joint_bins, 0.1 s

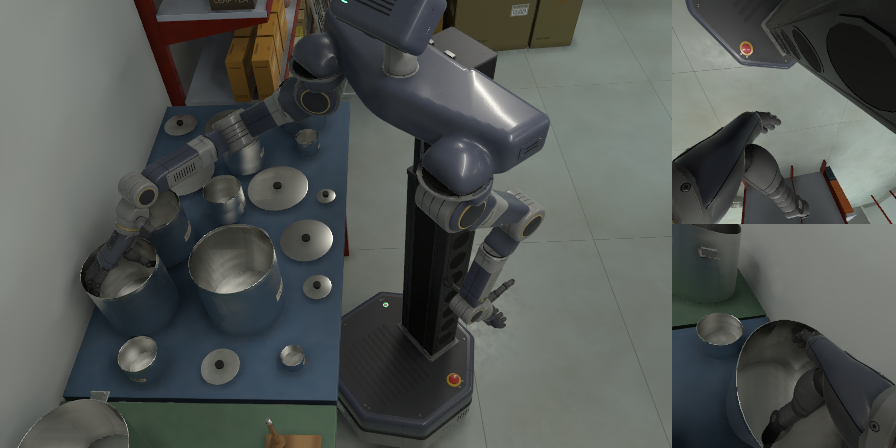R joints 47 56 -68 70 50 -58 17, 632 -268 951, 0 18 -98, 100 0 0, 96, tips 11 -24 114, 20 128 108, 4 127 110, -13 129 105, -30 122 87. L joints 0 -42 0 60 0 -59 0, -209 193 646, -98 -1 -19, -19 0 98, 96, tips 15 21 118, 21 -115 119, 4 -115 120, -13 -116 117, -28 -113 96. Torso joints 665. Base. Camera 604 682 2051, -32 -55 -77, -82 57 -7

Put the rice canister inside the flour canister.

128 129 128 128 128 127 128 255 128 127 126 128 129 128 129 129 127 128 128 128 128 128 128 128 128 128 128 128 128 128 255 128 128 128 128 128 128 128 128 128 128 128 128 128 128 128 128 128 128 128
